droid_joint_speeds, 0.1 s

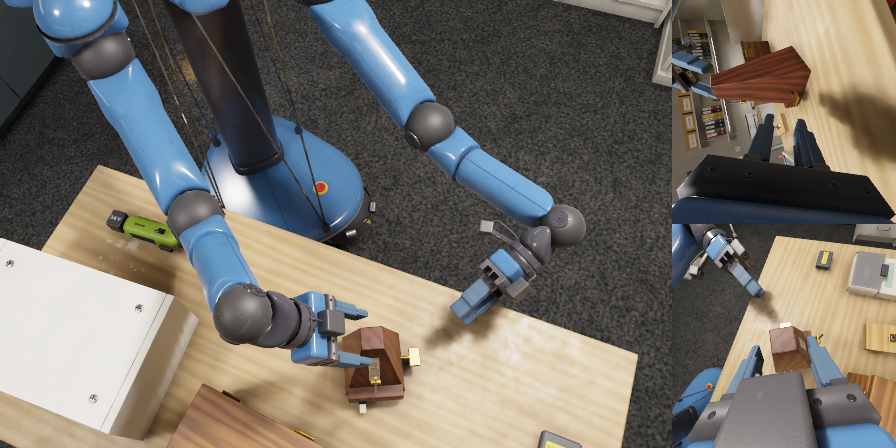R joints -8 69 61 36 -105 -45, 740 12 206, 22 61 -76, 94 -33 0, 64. L joints 17 59 45 71 -98 -4, 747 207 100, 22 -91 -34, 18 38 -91, 29. Torso joints 391. Camera 943 -50 1062, -42 11 -90, 39 92 -7

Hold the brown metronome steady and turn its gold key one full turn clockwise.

[0.14, 0.20, 0.15, 0.14, -0.34, 0.14, 0.32, 0.01, -0.01, 0.03, 0.00, -0.01, 0.01, 0.69, 0.000]
